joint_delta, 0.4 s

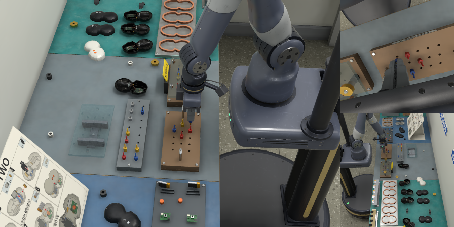R joints -21 28 129 0 22 22, 293 90 872, 1 0 -100, 2 100 0, 2. Torso joints 528. Base. Camera 313 1020 1902, 3 -67 -74, -100 -5 0

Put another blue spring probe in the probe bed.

R499519501500481500498 B500500500
